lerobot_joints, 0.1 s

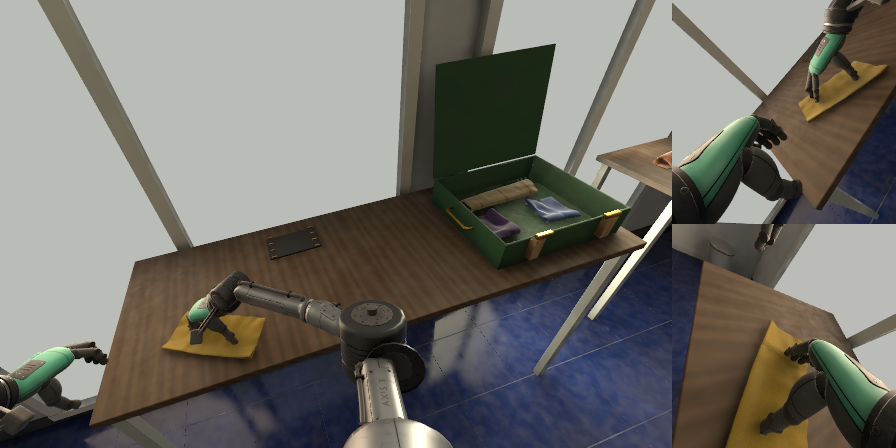R joints 67 22 -82 68 75 -42 -11, 574 7 14, 1 2 -100, 59 81 2, 96, tips 15 -11 123, 21 106 124, 4 106 125, -13 107 122, -28 104 102. L joints 103 72 -123 117 49 -27 44, 489 227 99, 15 -7 -99, -89 42 -17, 65, tips 15 -7 124, 21 -87 125, 4 -87 126, -13 -87 122, -28 -89 109. Torso joints 324. Base. Camera 54 -214 700, 75 -18 -63, -29 -95 -8
{"right_j1.pos": 67.2, "right_j2.pos": 21.8, "right_j3.pos": -81.9, "right_j4.pos": 67.9, "right_j5.pos": 75.3, "right_j6.pos": -41.8, "right_j7.pos": -11.1, "right_grip.pos": 100, "right_thumb_x.pos": 15.3, "right_thumb_y.pos": -11.5, "right_thumb_z.pos": 122.9, "right_index_x.pos": 21.1, "right_index_y.pos": 106.0, "right_index_z.pos": 124.1, "right_middle_x.pos": 3.9, "right_middle_y.pos": 106.2, "right_middle_z.pos": 125.2, "right_ring_x.pos": -12.6, "right_ring_y.pos": 107.0, "right_ring_z.pos": 121.7, "right_little_x.pos": -28.0, "right_little_y.pos": 104.0, "right_little_z.pos": 102.4, "left_j1.pos": 103.1, "left_j2.pos": 72.4, "left_j3.pos": -122.8, "left_j4.pos": 116.8, "left_j5.pos": 48.9, "left_j6.pos": -27.1, "left_j7.pos": 44.3, "left_grip.pos": 68, "left_thumb_x.pos": 15.1, "left_thumb_y.pos": -7.0, "left_thumb_z.pos": 124.3, "left_index_x.pos": 21.2, "left_index_y.pos": -86.8, "left_index_z.pos": 125.3, "left_middle_x.pos": 3.7, "left_middle_y.pos": -86.9, "left_middle_z.pos": 125.5, "left_ring_x.pos": -12.5, "left_ring_y.pos": -86.7, "left_ring_z.pos": 121.9, "left_little_x.pos": -27.6, "left_little_y.pos": -88.9, "left_little_z.pos": 109.3, "t1.pos": 324.4, "forward.pos": 0.0, "left.pos": 0.0, "turn_left.pos": 0.0}

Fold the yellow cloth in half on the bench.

{"right_j1.pos": 67.1, "right_j2.pos": 23.6, "right_j3.pos": -83.1, "right_j4.pos": 71.9, "right_j5.pos": 68.0, "right_j6.pos": -41.2, "right_j7.pos": 1.0, "right_grip.pos": 100, "right_thumb_x.pos": 15.8, "right_thumb_y.pos": -11.5, "right_thumb_z.pos": 122.8, "right_index_x.pos": 21.1, "right_index_y.pos": 106.1, "right_index_z.pos": 124.4, "right_middle_x.pos": 3.9, "right_middle_y.pos": 105.9, "right_middle_z.pos": 125.3, "right_ring_x.pos": -12.5, "right_ring_y.pos": 107.2, "right_ring_z.pos": 121.8, "right_little_x.pos": -28.1, "right_little_y.pos": 104.8, "right_little_z.pos": 102.3, "left_j1.pos": 103.1, "left_j2.pos": 72.4, "left_j3.pos": -122.8, "left_j4.pos": 116.8, "left_j5.pos": 48.9, "left_j6.pos": -27.1, "left_j7.pos": 44.3, "left_grip.pos": 68, "left_thumb_x.pos": 15.2, "left_thumb_y.pos": -6.3, "left_thumb_z.pos": 124.3, "left_index_x.pos": 21.1, "left_index_y.pos": -87.0, "left_index_z.pos": 125.2, "left_middle_x.pos": 3.7, "left_middle_y.pos": -87.1, "left_middle_z.pos": 125.6, "left_ring_x.pos": -12.5, "left_ring_y.pos": -86.9, "left_ring_z.pos": 121.9, "left_little_x.pos": -27.4, "left_little_y.pos": -88.9, "left_little_z.pos": 109.4, "t1.pos": 324.3, "forward.pos": -0.1, "left.pos": 0.0, "turn_left.pos": 0.0}
